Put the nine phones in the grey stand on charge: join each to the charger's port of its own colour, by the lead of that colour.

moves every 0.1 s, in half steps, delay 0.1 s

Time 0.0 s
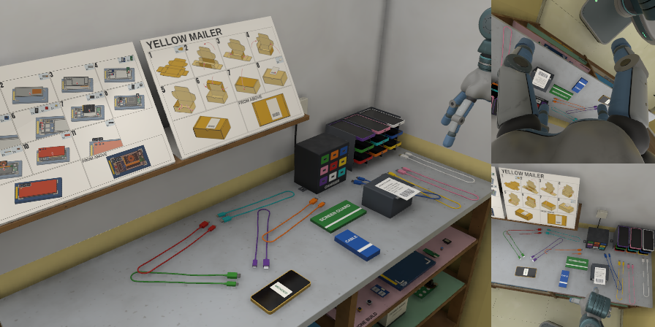C528 R638622516500600500411500454160t500407658i593500658m500593658r407500658e668583456

hold
R500494500
R500480500e500482500
R500468500e501464499
R500464500e501458499
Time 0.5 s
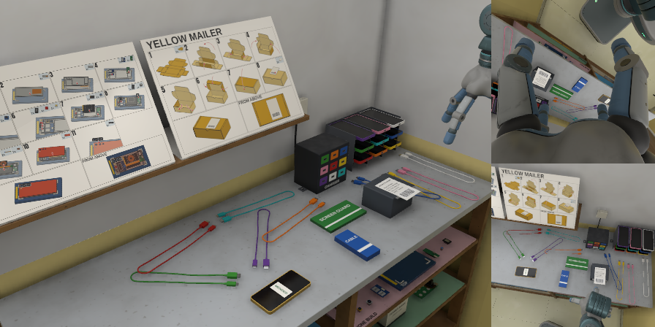C528 R638619516500600500411500454160t500407658i593500658m500593658r407500658e668582456

R500472500e501468499
R500486500
hold
hold
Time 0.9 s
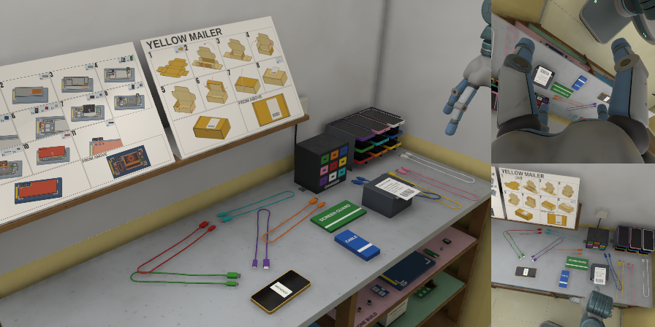C528 R638615516500600500411500454160t500407658i593500658m500593658r407500658e668575456

hold
hold
R493514514500508500500
R487532530500520500500
R480552550500530500500
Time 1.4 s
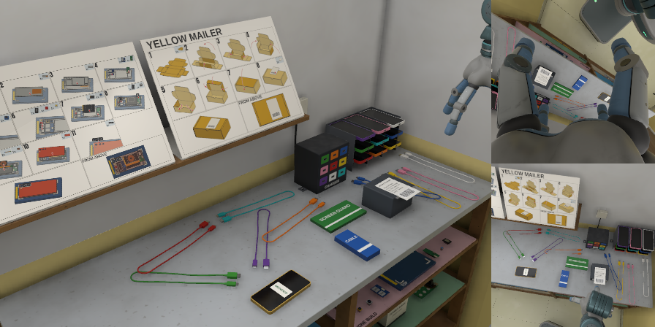C528 R637615517500600500410500456160t500407658i593500658m500593658r407500658e668575457

R473566564500538500500
R470576569500544500500
R469578573501546501500
R469578573503546500500
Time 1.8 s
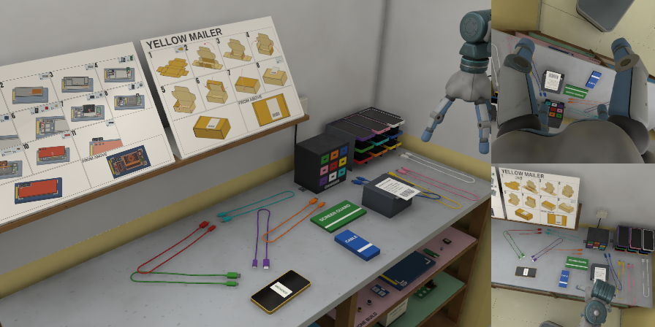C528 R632629530500600499402500482160t500407658i593500658m500593658r407500658e662576466

R470578575503546500500
R470578575501546501500
R467578574501548501500
R467578574503548500500
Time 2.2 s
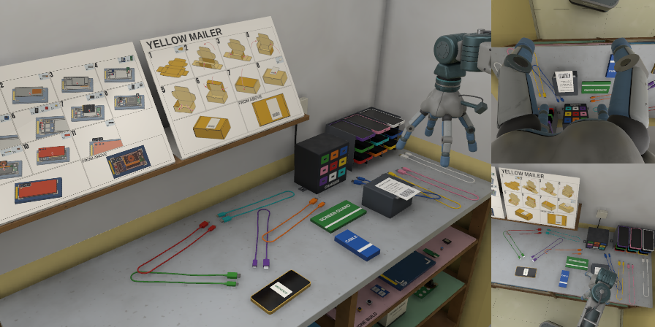C528 R626646545500600499401500516160t500407658i593500658m500593658r407500658e654579479

R467580574503546500500
R469580573503546500500
R470578575503546500500
R470574572503544500500
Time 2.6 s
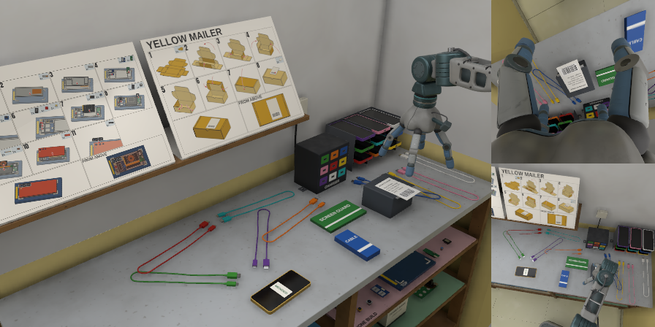C528 R619663561500600499412501548160t500407658i593500658m500593658r407500658e645587495

R470570566501540501500
R478552551501532501500
R485534535503522500500
R490518519503512500500
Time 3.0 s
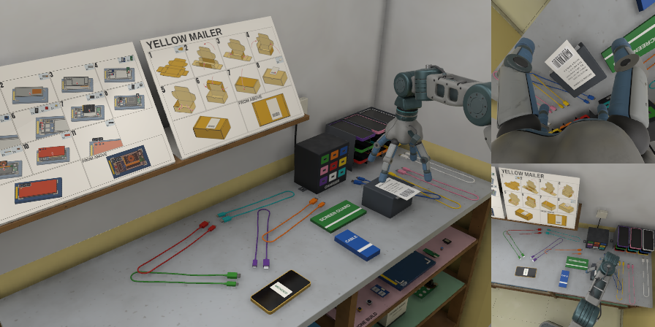C528 R614677574500600499430501572160t500407658i593500658m500593658r407500658e638601508

R496510511
R500504506501502501500
hold
hold
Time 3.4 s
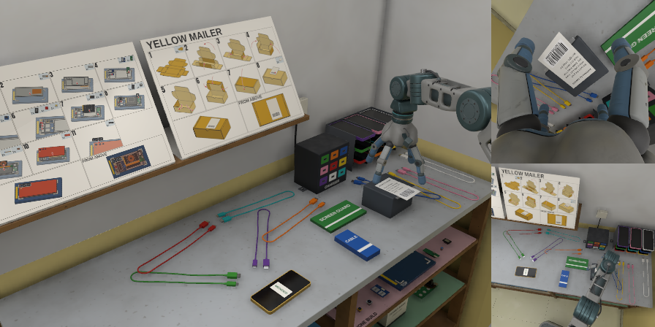C528 R613680577500600500435500576160t500407658i593500658m500593658r407500658e637604510

hold
Rt500491495m500508496
Rt500476486m500520489
Rt500476486m500520489
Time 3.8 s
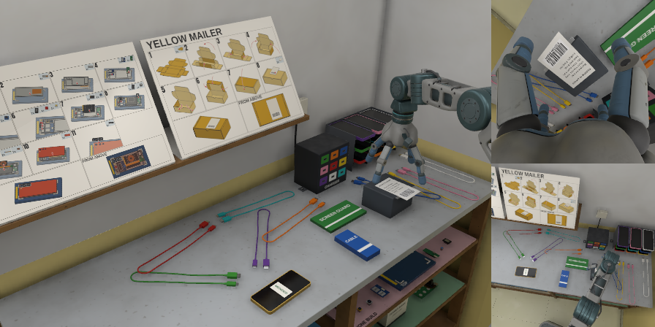C528 R613680577500600500435500576160t500402655i593500658m500596656r407500658e637604510

Rm500519488
hold
Rt500499499m500506495
hold
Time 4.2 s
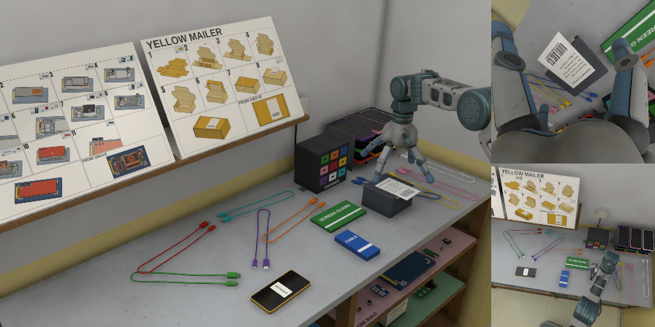C528 R613680577500600500435500576160t500381643i593500658m500617644r407500658e637604510

hold
hold
R497522503
R493544504
R491556502
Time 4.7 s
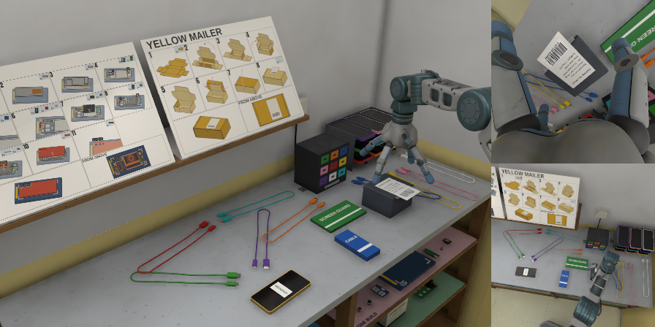C528 R612681577500600500435500576160t500381643i593500658m500619642r407500658e637604510

R491556502
R496552501
R499546501
R500538500
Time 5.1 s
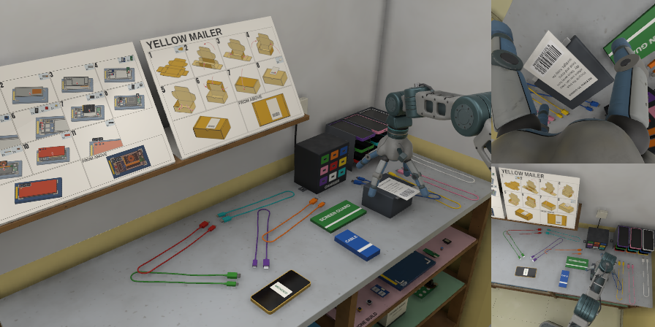C528 R611693578500600500435500576160t500381643i593500658m500619642r407500658e635609513

R500530500
R500518500
hold
hold
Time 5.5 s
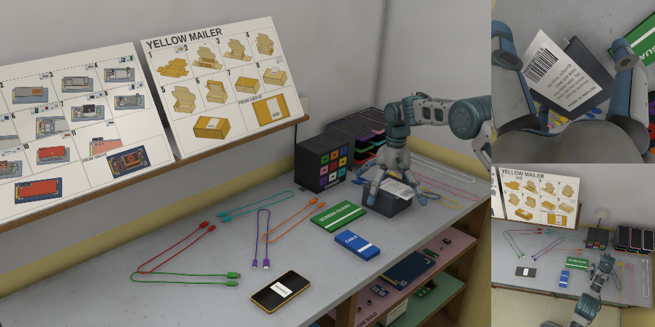C528 R611700578500600500435500576160t500381643i593500658m500619642r407500658e635611514

hold
Ri498500500r502500500
Ri478500506r522500506
Ri477500507r523500507
Ri477500505r523500505
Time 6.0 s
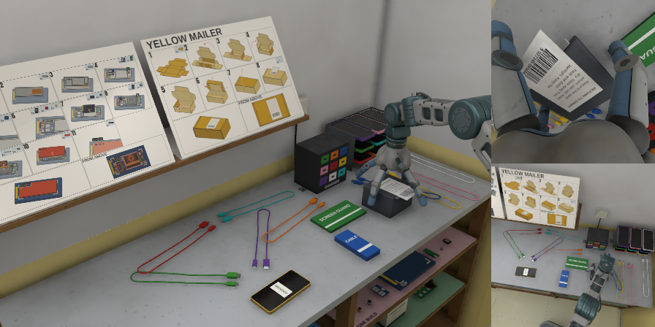C528 R611700578500600500435500576160t500381643i584500660m500619642r416500661e635611514

Ri476500503r524500503
Ri476500502r524500502
Ri476500501r524500501
Ri476500500r524500500
hold
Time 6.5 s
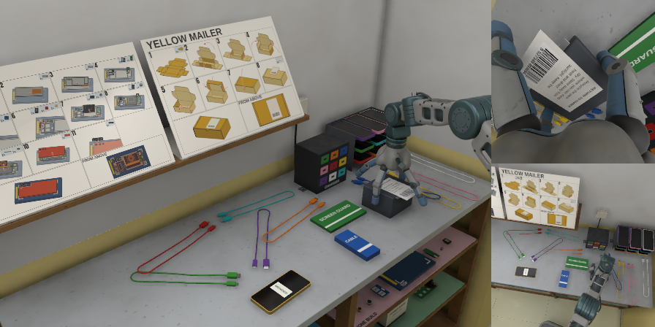C528 R611700578500600500435500576160t500381643i567500664m500619642r433500664e635611514

hold
R502490496
R502484490
R504482478
R506482465
R507486457
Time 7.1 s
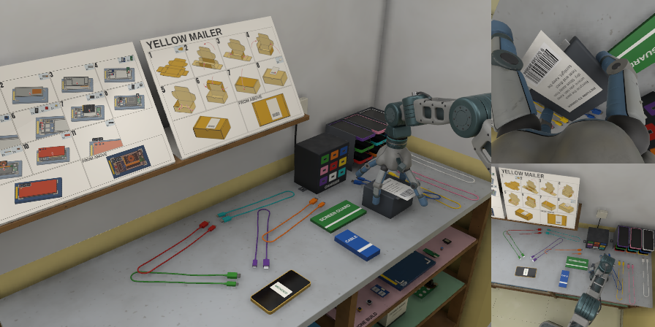C528 R611699576500600500435500576160t500381643i566500664m500619642r431500664e635609513

R504492456
R501498465500498497500
R497504473
R493506480
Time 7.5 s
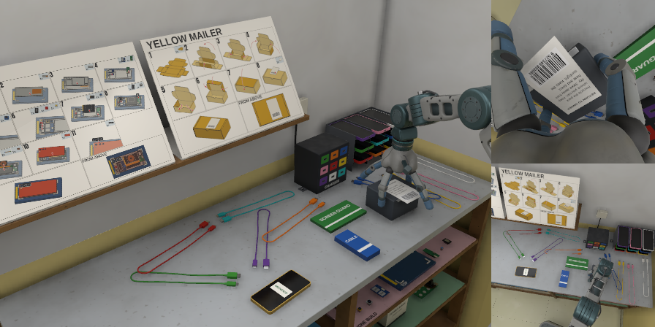C528 R613698571499600500435499576160t500381643i561500664m500619642r426500663e637602509

hold
hold
hold
hold
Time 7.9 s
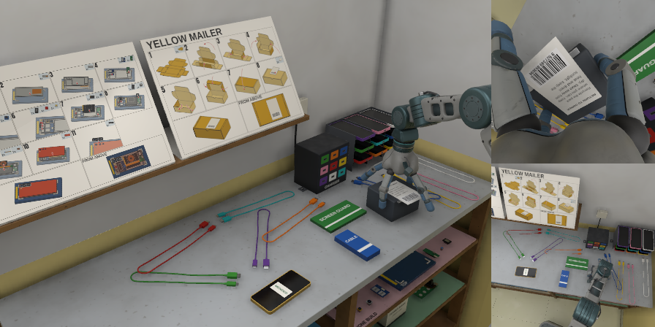C528 R613699570499600500436499577160t500381643i561500664m500619642r425500663e637602509

R491506490
R491508490
R499498499500500500500
hold
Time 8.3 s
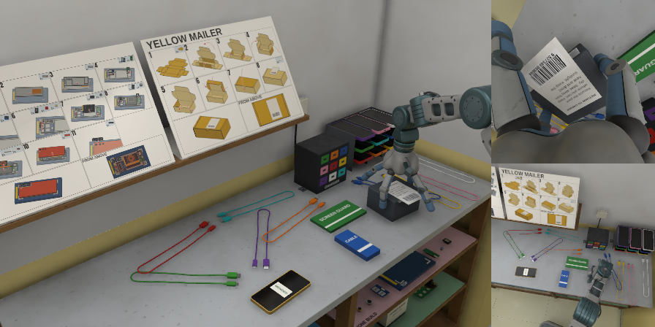C528 R614699570499600500436499577160t500381643i561500664m500619642r425500662e637602509

hold
hold
hold
R490496495
Ri512500499r494500500
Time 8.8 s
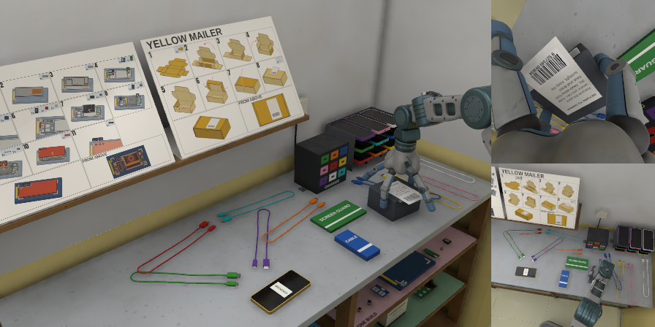C528 R615699570498600499436499577160t500381643i562500664m500619642r426500663e638603509

Ri520500497r489500498
Ri523500495r487500497
Ri519500496r485500495
Ri509500498r488500496
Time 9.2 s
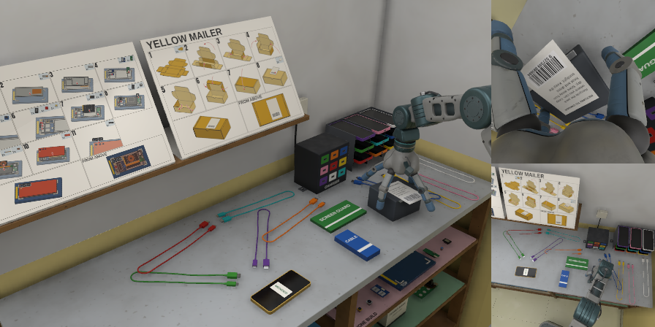C528 R614699570498600499436499577160t500381643i580500662m500619642r412500660e638602509

R500500500r494500498
Ri501500500r504500501
Ri501500499r501500500
Ri501500498r500500499
Ri502500497r500500498
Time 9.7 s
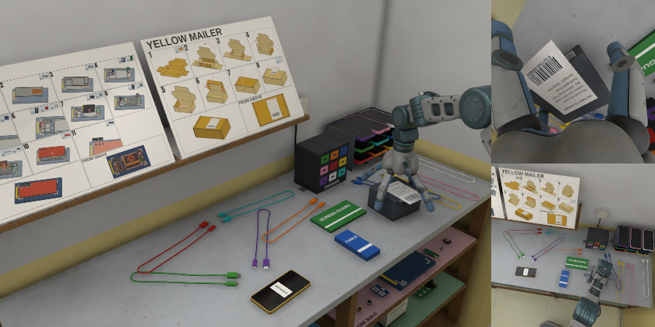C528 R613699570499600500435499576160t500381643i587500660m500619642r407500658e637602509

Ri501500498r501500499
Ri500500499r503500500
Rr506500501
R499496499
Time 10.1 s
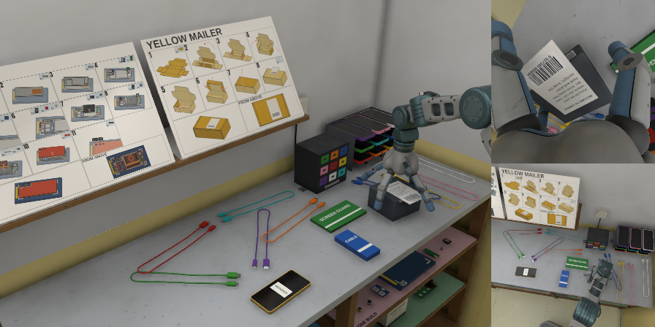C528 R614699570499600500436499576160t500381643i587500658m500619642r408500657e637602509

R499474499
R499450499r501500500
R497434500
R499432499
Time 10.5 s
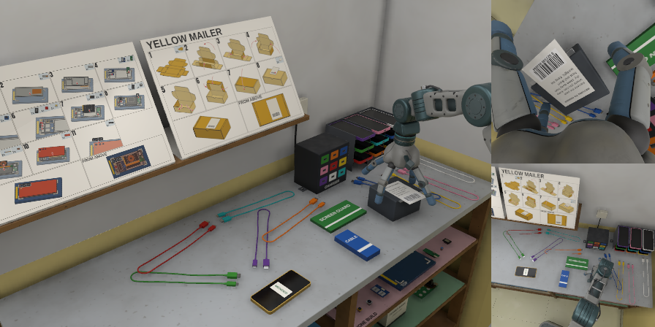C528 R613692569499600500436499576160t500381643i587500658m500619642r413500658e638600507

R499440499
R500454500
R500476500
hold
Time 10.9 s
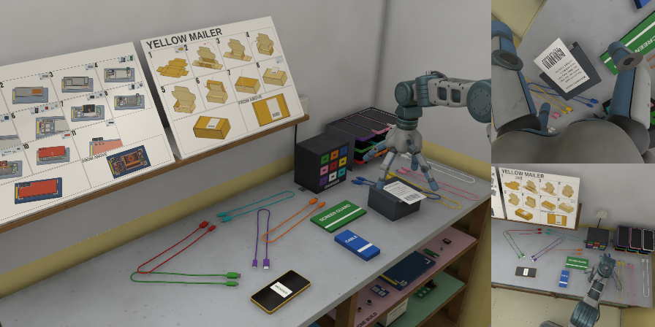C528 R613680569499600500436499576160t500381643i587500658m500619642r413500658e639596504

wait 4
R501500501
hold
hold
R503500500
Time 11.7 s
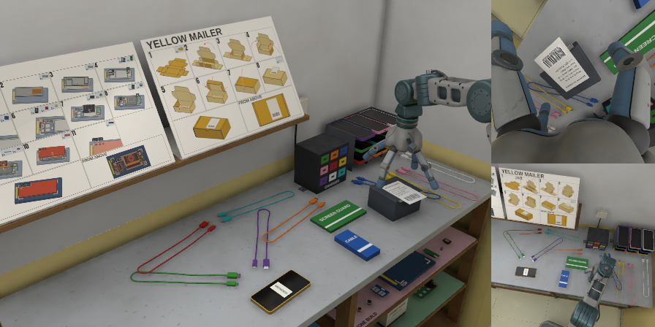C528 R613680569499600500436499576160t500381643i587500658m500619642r413500658e639596504

hold
R501502501500502500500
R502516506500508500500
R505534512501516499500
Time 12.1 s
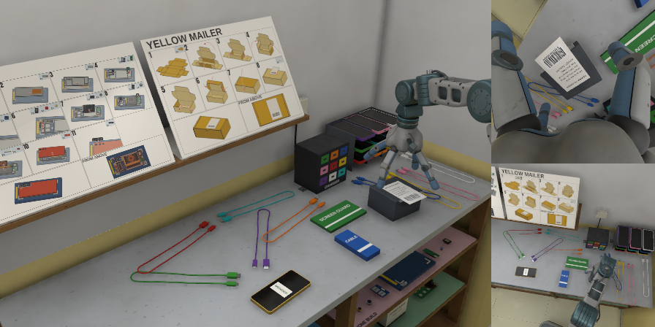C528 R614680570499600500437499577160t500381643i587500658m500619642r413500658e639596504

R508550515500518497500
R509558513499516499500
R507556507500510500500
R503552503
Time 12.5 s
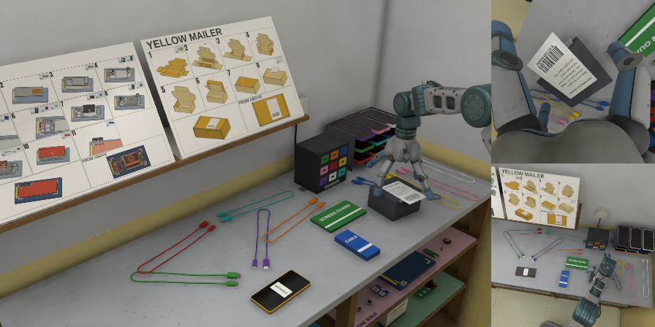C528 R615691572500600499446501584160t500381643i587500658m500619642r413500658e638601508

R500546500
R497538500
R499522499
hold
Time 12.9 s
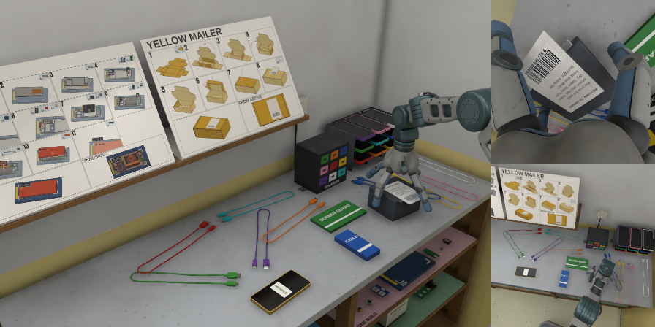C528 R615700572500600500447500585160t500381643i587500658m500619642r413500658e637605511

hold
hold
Ri495500500r505500500
Ri480500504r519500504
Ri477500504r523500504
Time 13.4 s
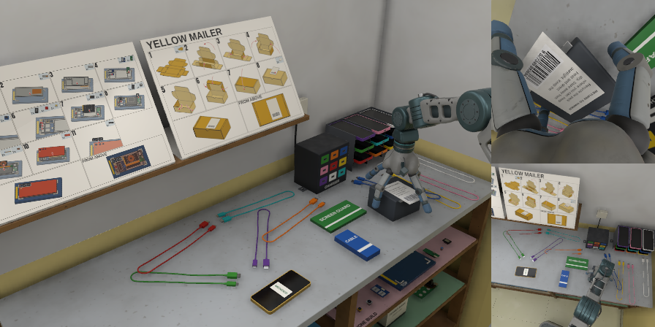C528 R615701572500600500447500585160t500381643i586500658m500619642r414500658e637605511

Ri480500504r520500504
Ri482500503r518500503
Ri482500502r517500502
Ri481500501r518500501
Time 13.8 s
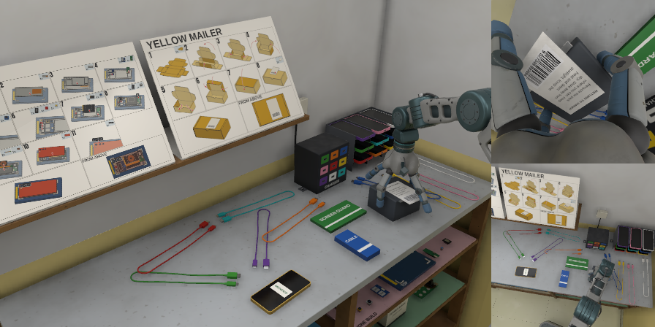C528 R615700572500600500447500585160t500381643i567500662m500619642r432500662e637605511

Rr518500501
hold
hold
Ri484500500r515500500
Ri482500500r519500500
R501502501
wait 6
Ri488500499r513500499
Ri486500500r515500500
hold
Ri486500500r514500500
hold
Ri487500500r513500500
R499500499
hold
hold
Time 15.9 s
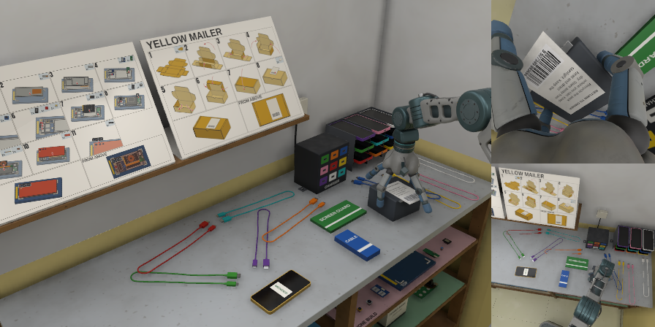C528 R615700572500600500447500585160t500381643i567500662m500619642r433500662e637605511

hold
Ri485500500r515500500
R500500500i483500500r518500500
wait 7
R496498493
R494498487
R490498482
R489496478
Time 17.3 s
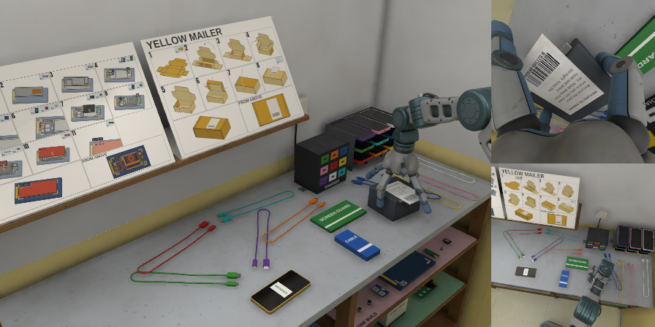C528 R615700572500600501447499585160t500381643i565500662m500619642r431500661e637604510

R489496475
R487494474i489500500
R486494472r524500501
R483494475
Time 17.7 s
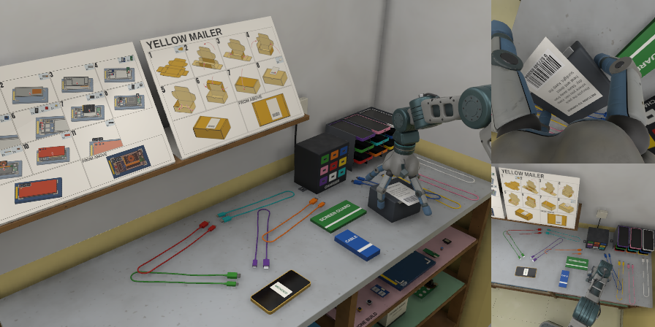C528 R614700569499600500447500585160t500381643i562500662m500619642r427500661e637602509

hold
R485496486i491500499
hold
hold
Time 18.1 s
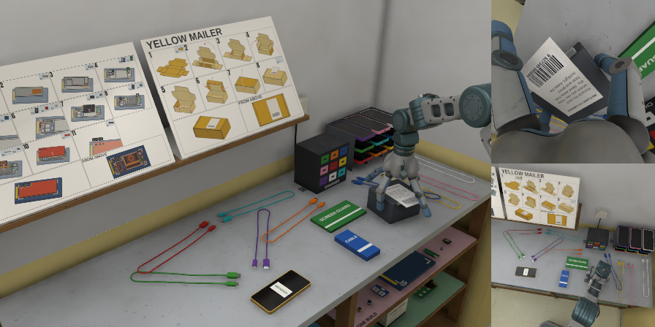C528 R613700567499600500448500585160t500381643i562500662m500619642r427500661e637601507

Ri512500500r494500500
Ri511500500r495500501
Ri513500499
R496496498i510500500r497500501
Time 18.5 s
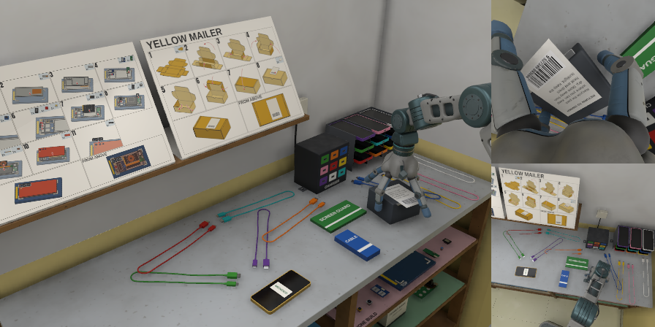C528 R612700566499600500447500585160t500381643i571500662m500619642r420500661e636600507

Ri507500500r498500501
Ri506500500r498500501
R497500500i507500499r496500499
Ri507500499r497500499
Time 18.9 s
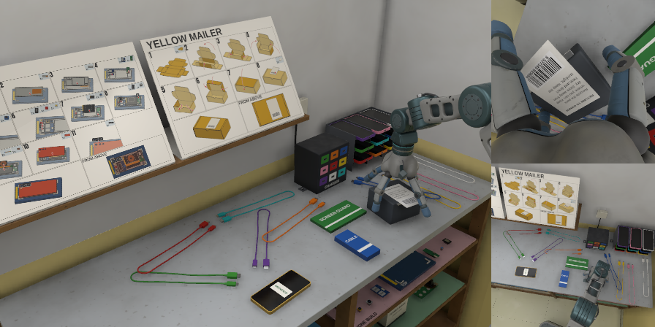C528 R612699566500600500447500585160t500381643i580500661m500619642r414500661e636600507

Rr499500499
Rr501500499
Rr503500500
hold
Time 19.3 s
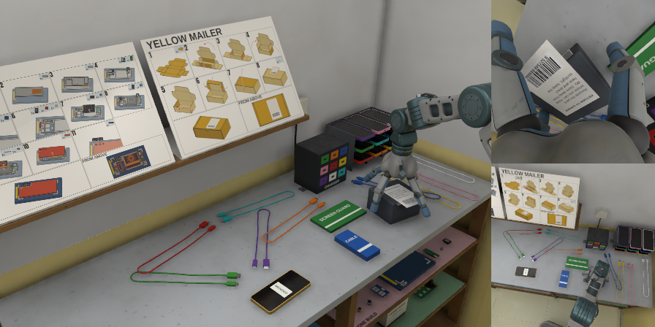C528 R612699566500600500447500584160t500381643i586500660m500619642r413500660e635600507

R500496500i500500499r500500499
R501472501
R501444501
R503426503i501500499r499500499
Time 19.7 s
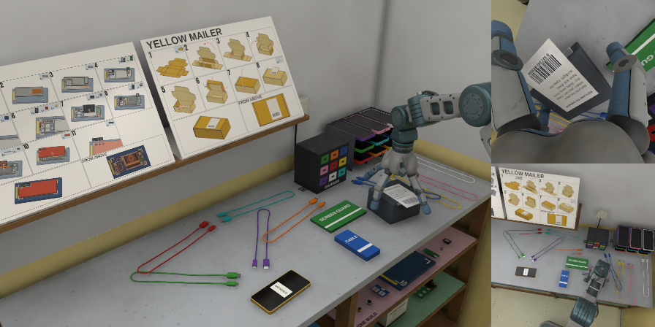C528 R612696566500600500447500585160t500381643i586500660m500619642r414500659e636599506

R501422504i501500499
R500432506i501500498r499500499
R500448503
R501472501i501500499
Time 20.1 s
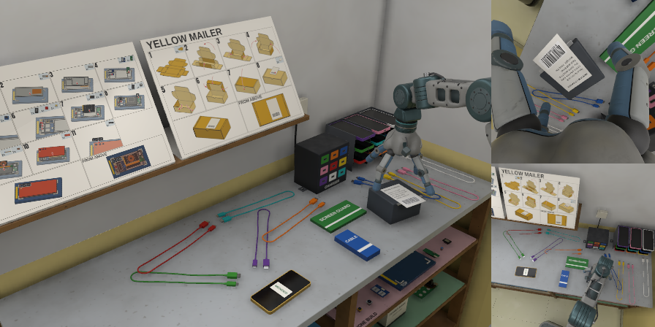C528 R612681567500600500447500585160t500381643i586500658m500619642r413500658e637595502

hold
R500500500
hold
R500500500500498500500t500522512i495500500m500471515r505500500
R502500496500488500500t500537515i489500500m500463516r511500500
